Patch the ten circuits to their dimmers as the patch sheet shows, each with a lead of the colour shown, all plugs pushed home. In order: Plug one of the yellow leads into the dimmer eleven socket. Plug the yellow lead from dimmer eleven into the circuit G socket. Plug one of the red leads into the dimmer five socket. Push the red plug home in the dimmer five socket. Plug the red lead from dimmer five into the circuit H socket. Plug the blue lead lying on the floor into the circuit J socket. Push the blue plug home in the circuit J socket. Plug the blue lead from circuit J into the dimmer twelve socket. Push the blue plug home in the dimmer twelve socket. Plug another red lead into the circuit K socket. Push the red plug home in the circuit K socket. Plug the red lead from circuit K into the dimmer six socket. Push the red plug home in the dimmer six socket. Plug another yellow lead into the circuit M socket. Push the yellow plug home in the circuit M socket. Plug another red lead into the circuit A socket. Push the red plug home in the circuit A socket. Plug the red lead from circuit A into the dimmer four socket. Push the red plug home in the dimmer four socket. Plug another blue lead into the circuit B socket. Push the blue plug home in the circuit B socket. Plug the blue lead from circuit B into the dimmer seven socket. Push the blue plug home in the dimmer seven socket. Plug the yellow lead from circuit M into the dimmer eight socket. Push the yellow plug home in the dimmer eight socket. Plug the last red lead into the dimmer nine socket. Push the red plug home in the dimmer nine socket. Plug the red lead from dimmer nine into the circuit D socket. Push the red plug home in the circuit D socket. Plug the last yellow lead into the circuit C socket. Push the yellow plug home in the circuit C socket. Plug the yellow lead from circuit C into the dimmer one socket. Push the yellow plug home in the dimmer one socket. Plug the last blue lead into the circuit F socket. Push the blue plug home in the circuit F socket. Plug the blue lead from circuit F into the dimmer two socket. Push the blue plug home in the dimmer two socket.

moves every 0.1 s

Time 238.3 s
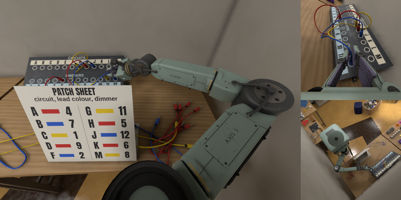C547 R448585381423545545522452585010e568554300 E498547

R501504502
R501507503
R502509505
R502511506
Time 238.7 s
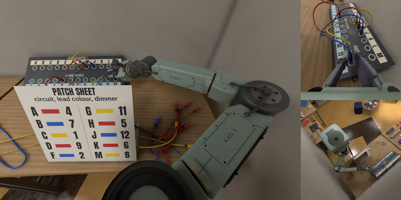C547 R449588383423545545522452585010e568556301 E498547

R502512506
R502514507
R501516508
R501516508
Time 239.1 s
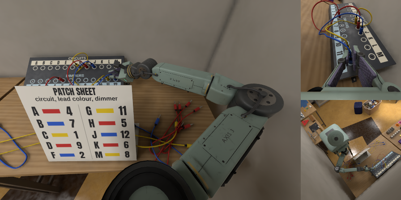C547 R449590385422543546522451584009e568560302 E498547

R501517508
hold
hold
hold
R500511504
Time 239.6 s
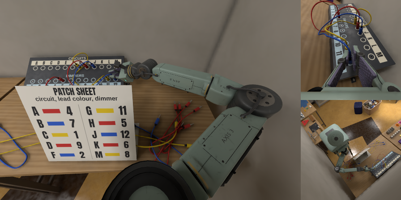C547 R449589385422542546523451584009e568560303 E498547

R500506501
R500503500
R500501500498500499518
hold
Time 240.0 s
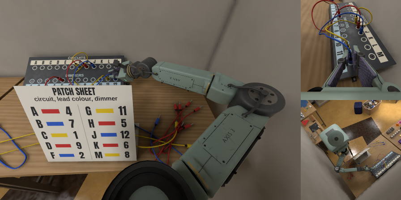C547 R449589384422544545522452585010e568559302 E498547

hold
hold
hold
hold
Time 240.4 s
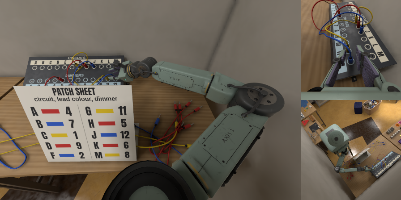C547 R449589384423545545522452585028e568559302 E498547

R501500500
R504498497500501499500
R509495494500501497500
R517489489499501493500
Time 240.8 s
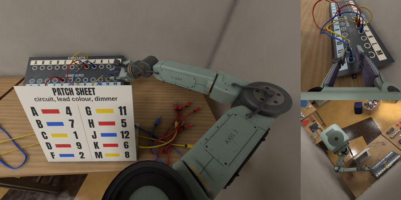C547 R451588383424546545522452585028e569556300 E498547

R524484483499500490500
R525477476502497486500
R524472471506494482500
R530470469510492481500
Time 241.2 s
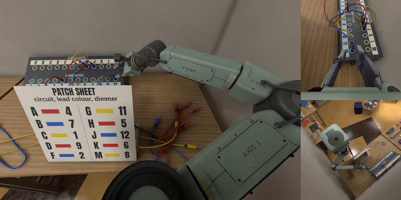C547 R463577371435561545505444583028e573546288 E498547

R538473470512492484500
R546479473512494486500
R552484477512496486500
R556491481511497484500
